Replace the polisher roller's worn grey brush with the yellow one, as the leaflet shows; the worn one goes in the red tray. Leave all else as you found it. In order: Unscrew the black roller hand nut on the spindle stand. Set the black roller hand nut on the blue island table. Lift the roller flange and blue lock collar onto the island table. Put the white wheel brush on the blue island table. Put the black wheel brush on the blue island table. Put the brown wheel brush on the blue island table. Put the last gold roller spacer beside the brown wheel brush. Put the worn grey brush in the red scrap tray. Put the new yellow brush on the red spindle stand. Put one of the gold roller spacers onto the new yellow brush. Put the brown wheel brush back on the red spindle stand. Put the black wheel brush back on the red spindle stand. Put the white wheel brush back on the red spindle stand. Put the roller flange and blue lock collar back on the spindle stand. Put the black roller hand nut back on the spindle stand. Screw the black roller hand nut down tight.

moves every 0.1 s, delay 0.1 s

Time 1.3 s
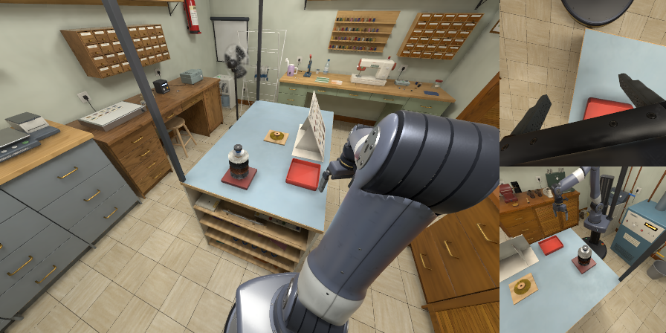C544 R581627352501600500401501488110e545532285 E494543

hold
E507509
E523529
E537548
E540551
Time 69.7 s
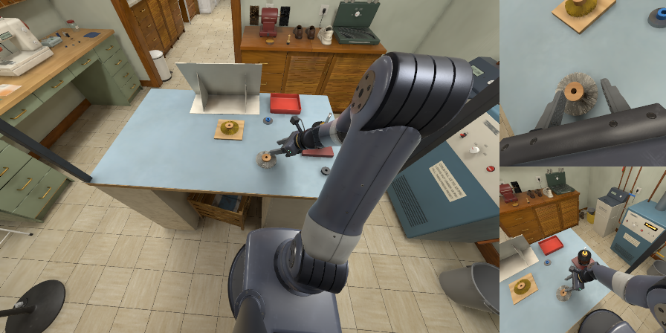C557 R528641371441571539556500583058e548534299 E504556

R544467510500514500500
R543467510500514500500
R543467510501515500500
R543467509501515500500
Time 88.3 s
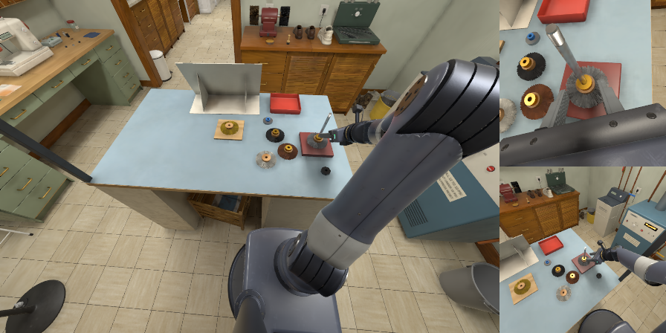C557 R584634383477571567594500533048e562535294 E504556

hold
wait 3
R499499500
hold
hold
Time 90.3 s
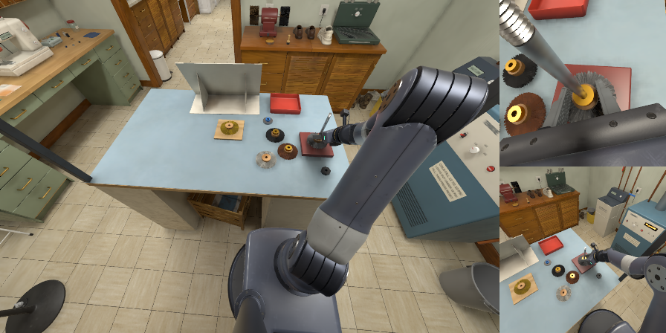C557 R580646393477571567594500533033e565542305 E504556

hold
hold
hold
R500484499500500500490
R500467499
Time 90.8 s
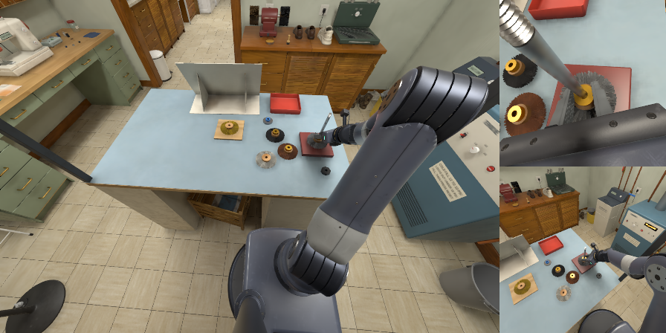C557 R580646393477571567594500533029e565542305 E504556

R500454499
R500447500
R500444500
R500444500
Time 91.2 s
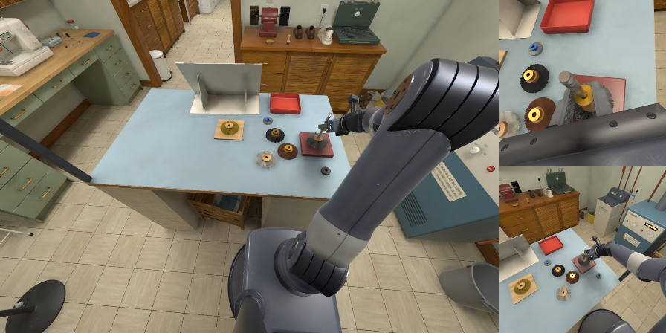C557 R581624392477571566594500533029e558533293 E504556

R500444500
R499449498
R494471490
R488497482
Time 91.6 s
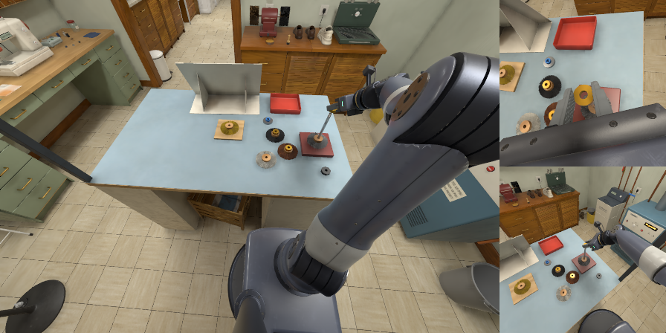C557 R580602392477571566594500533029e553529284 E504556

R483521476
R482537472
R482543471
R482544471
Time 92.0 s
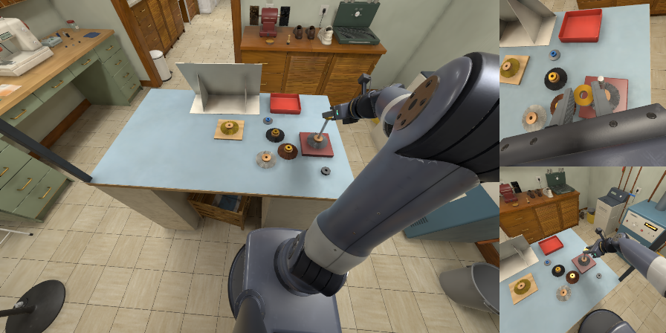C557 R573613381477571567594500533029e550527279 E504556

R481544471
R481544471
R482543471
R483544472499500500500
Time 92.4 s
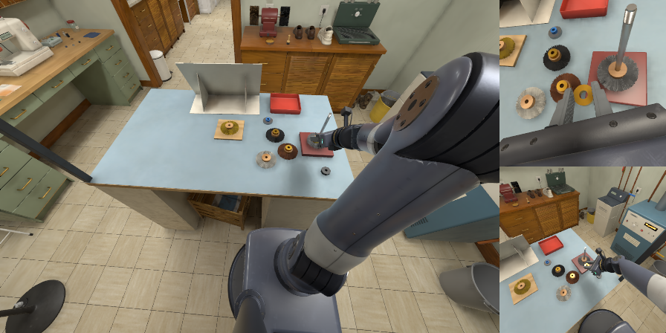C557 R564632368477571567594500533029e551528282 E504556

R485547476
R489548483
R495541491
R499530497
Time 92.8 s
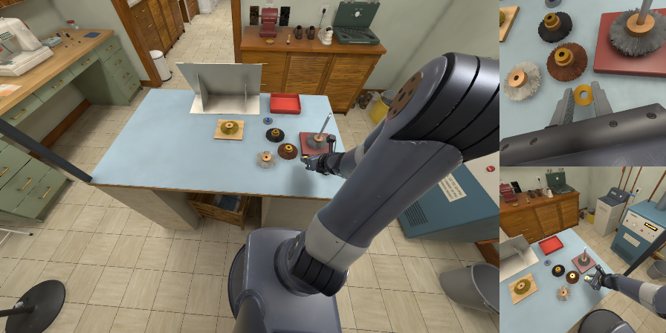C557 R559651360477571566594500533029e556532292 E504556

R500518499
R500509499
hold
R500500500
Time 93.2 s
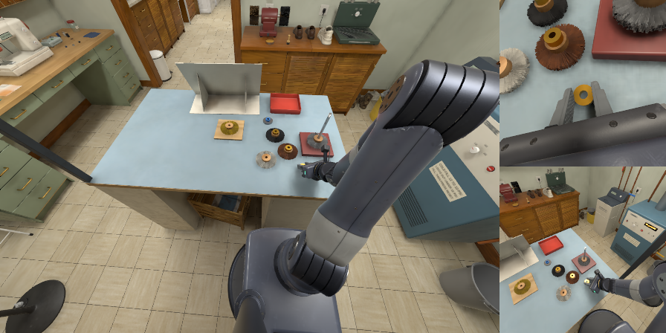C557 R559660359477571566594500533029e561538301 E504556

hold
hold
hold
R500502499
R500504499
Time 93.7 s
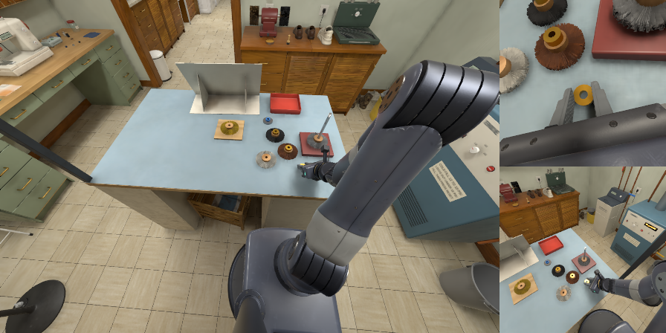C557 R559660359477571567594500533029e562538301 E504556

R500499500
hold
R500500500
hold
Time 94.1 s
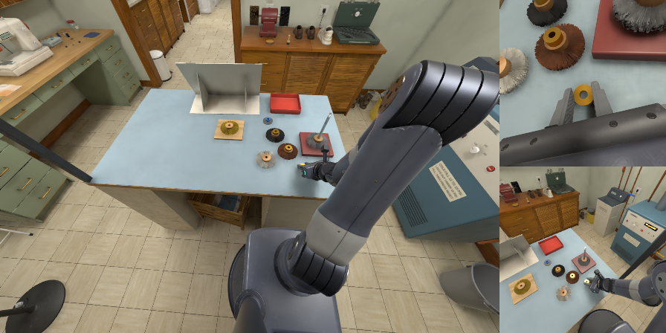C557 R559660359477571566594500533029e561538301 E504556

hold
hold
R500500499500500500514
hold
hold
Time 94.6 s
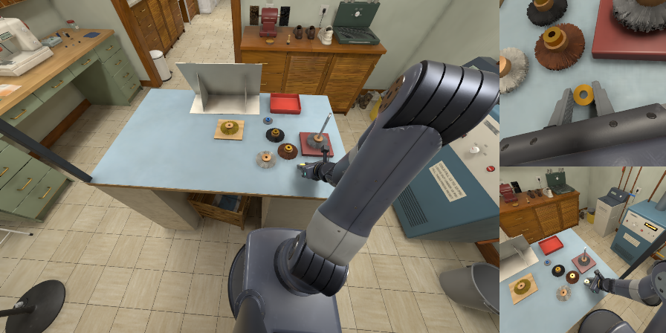C557 R559661359477571566594500533040e561538301 E504556

hold
hold
hold
R503486503501502500500
R509473508502503500515
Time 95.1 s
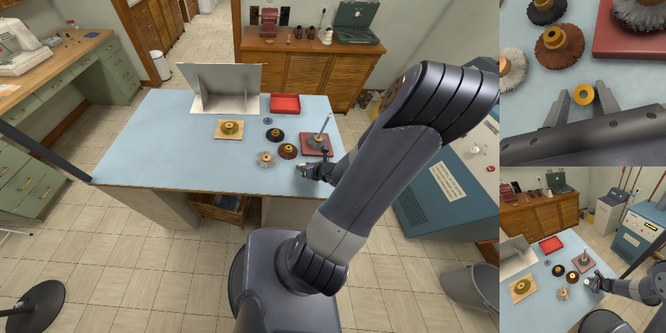C557 R559660359477571567595500533043e561538301 E504556

R520469518504506501500
R531472528507510502500
R536473533508512502500
R536475533508512501500
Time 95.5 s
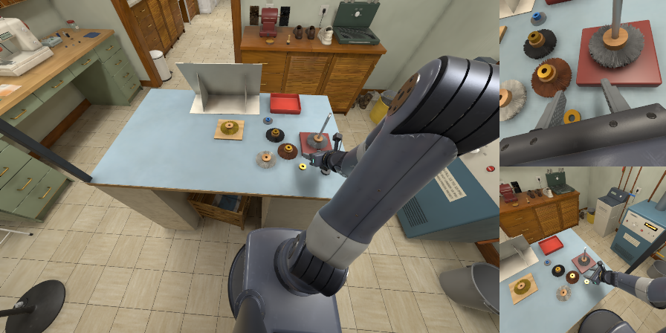C557 R569647369484565574598500522058e559533294 E504556

R532478529507511501500
R525483522505508501500
R514489512503505500500
hold
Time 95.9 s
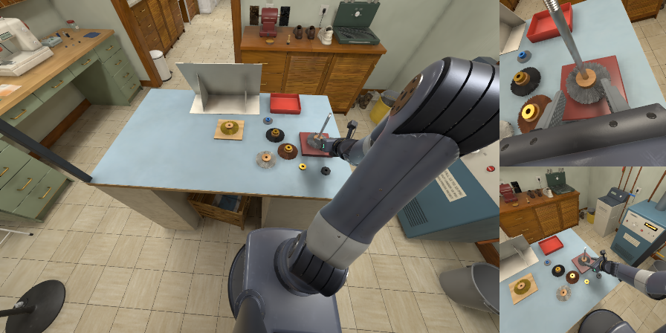C557 R581638381493558581600500508058e560534294 E504556

hold
hold
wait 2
R501500499
hold
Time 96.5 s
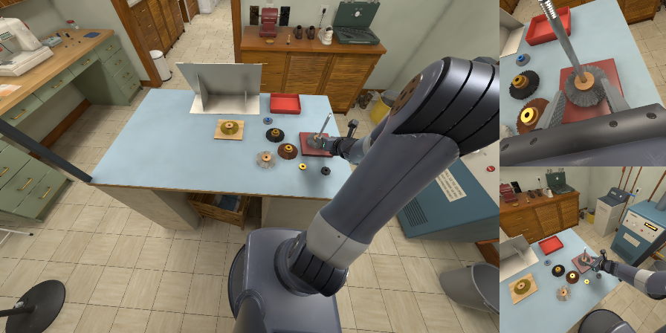C557 R582638381494558581600500507058e560534294 E504556

hold
R500500500
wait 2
R499506507501500500495
R499512514
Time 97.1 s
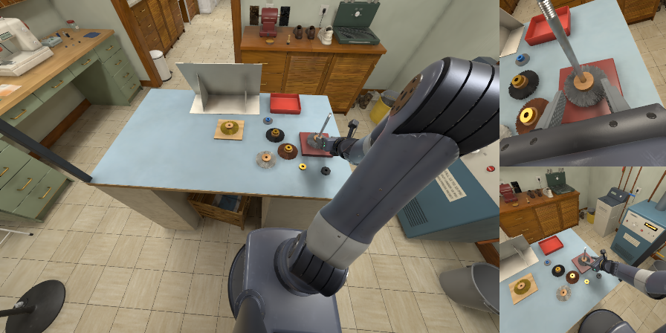C557 R582638381494558581600500507058e560534294 E504556

R499515518
R499515519
R499514518500500500500
R499511514
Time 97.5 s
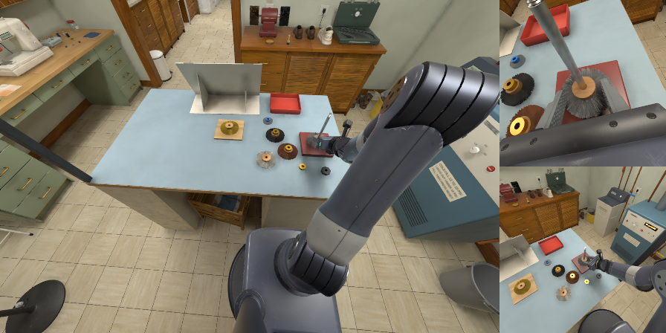C557 R581645389494557582600500507053e563540304 E504556

R499506507
hold
hold
R500499499500500500478
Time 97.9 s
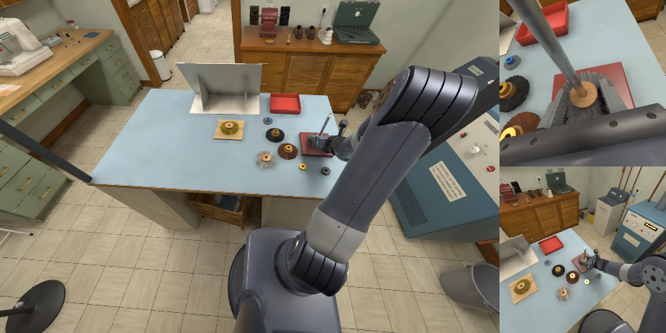C557 R581648392494557582600500507053e564542306 E504556

hold
hold
hold
hold
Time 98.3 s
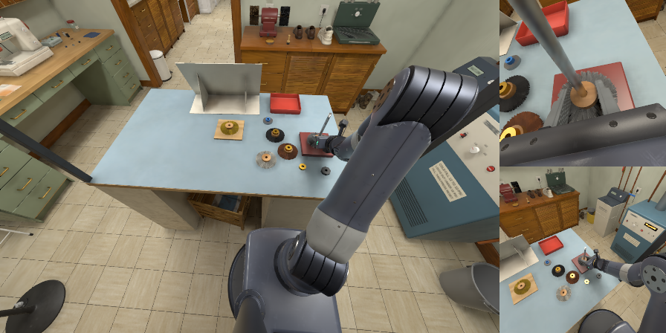C557 R581648392494557582600500507041e564542306 E504556

hold
R500486499
R500470499
R500458499
R500451500
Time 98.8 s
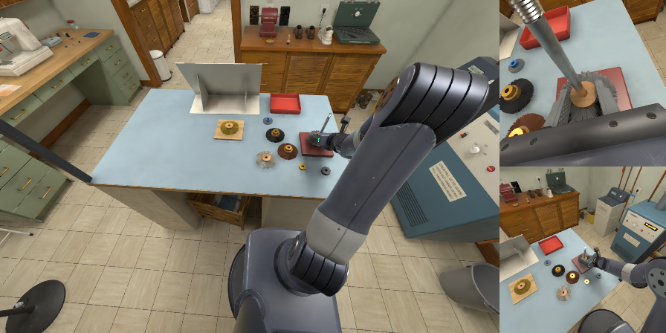C557 R581639392494557582600500507040e560536299 E504556

R500448500
R500447500
R500448500
R500447501
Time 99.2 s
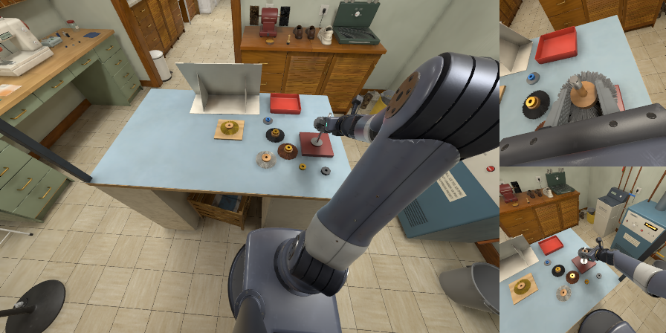C557 R581616392494557582600500507040e552529285 E504556

R500447501
R499453504501499500500
R493478519
R487503535500498500500
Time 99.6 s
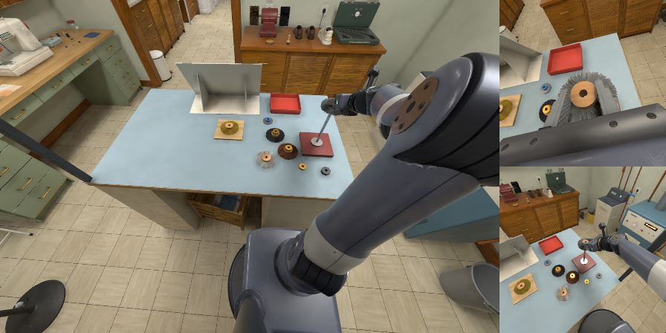C557 R581597393494557582600500507040e549527278 E504556

R483519542
R483524542500498501500
R483525541501498500500
R483525541501498500500
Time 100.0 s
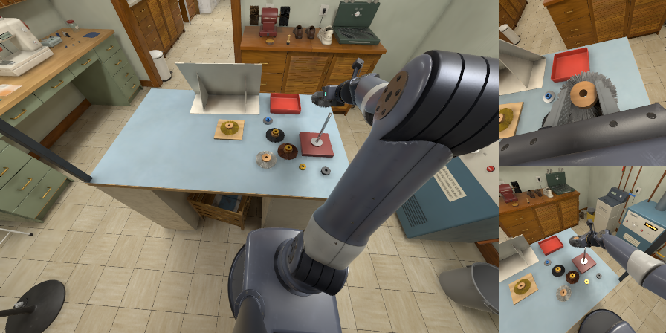C557 R574603410492558581599500510040e551531292 E504556

R483525541501498500500
R483526541500498500500
R483526542500498500500
R483525542501498500500
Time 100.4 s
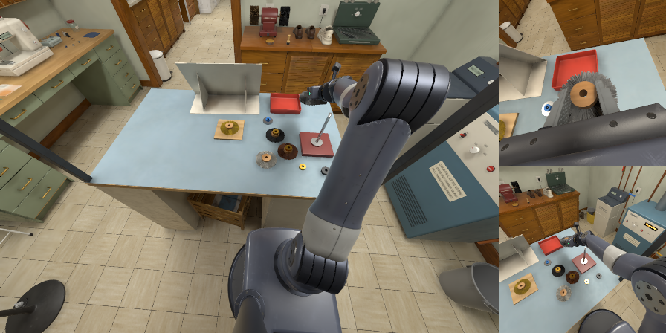C557 R567614428489558581599500513040e552541309 E504556

R483525541501498500500
R483525541500498500500
R483525541500498500500
R484525540501498501500
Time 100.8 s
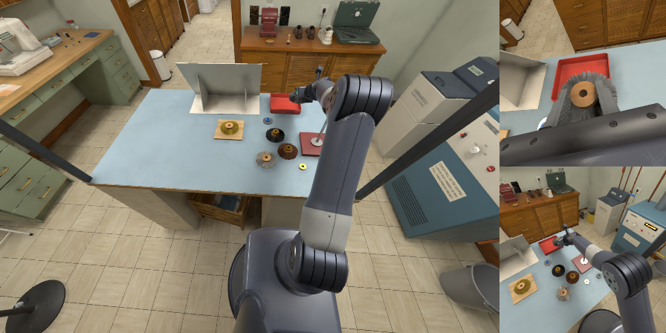C557 R559625447487558580599500516040e551555325 E504556

R483525541501498501500
R484525540501498500500
R487525530501498500500
R493524517
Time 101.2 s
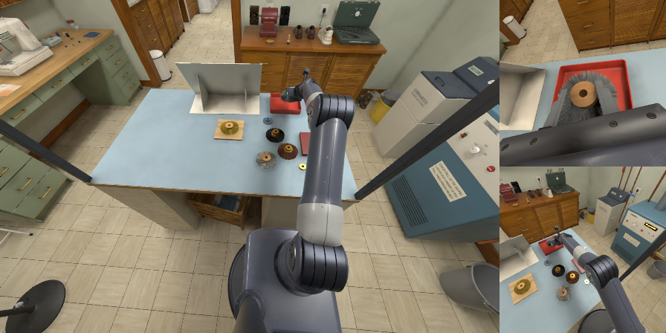C557 R552636465484558580598500519040e549575339 E504556

R497514507
hold
R500499499
hold
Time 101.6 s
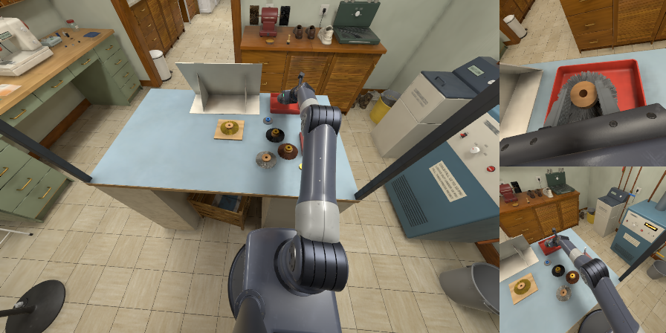C557 R550643470483557580598500520040e549584343 E504556

R501502499
R502512498
R503523496
R503525495
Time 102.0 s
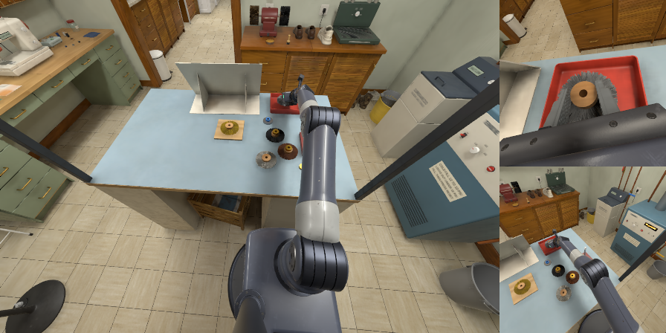C557 R550648470483557580598500520040e549586344 E504556

R503520496
R502514497
R501507498
R500503499
